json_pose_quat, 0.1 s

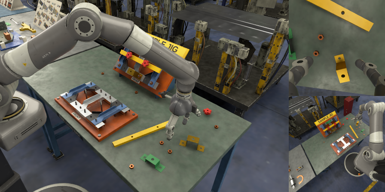R 466 -531 94, -1 1 -100, 99 -16 -2, 98, tips 0 -67 176, 30 124 157, 0 54 178, -30 124 157. Base. Camera -243 -761 812, 69 40 -60, 50 -86 1
{"arm": {"position": [0.466, -0.531, 0.094], "rotation": [0.008, -0.763, -0.647, 0.003], "gripper": 0.098, "thumb": [0.000, -0.067, 0.176], "index": [0.030, 0.124, 0.157], "middle": [0.000, 0.054, 0.178], "ring": [-0.030, 0.124, 0.157]}, "base": [0.000, 0.000, 0.000]}

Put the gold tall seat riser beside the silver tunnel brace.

{"arm": {"position": [0.473, -0.580, 0.085], "rotation": [0.004, -0.689, -0.725, 0.004], "gripper": 0.078, "thumb": [0.000, -0.058, 0.176], "index": [0.030, 0.124, 0.158], "middle": [0.000, 0.042, 0.170], "ring": [-0.030, 0.125, 0.157]}}
